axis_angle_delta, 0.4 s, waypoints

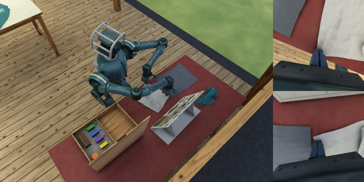R 510 103 14, 0 1 -100, -13 -99 -1, 0. L 290 129 14, 0 0 -100, -12 -99 0, 2. Base. Camera 803 -847 1485, -31 48 -82, 86 50 -3

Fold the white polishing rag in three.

right position: -0.1 -0.2 -0.3; rotation: -0.50 0.82 -0.28 0.2; gripper: 0.5
left position: 0.0 -0.2 -0.2; rotation: -0.76 -0.59 0.25 0.2; gripper: 0.0
base: 0.0 0.0 0.0
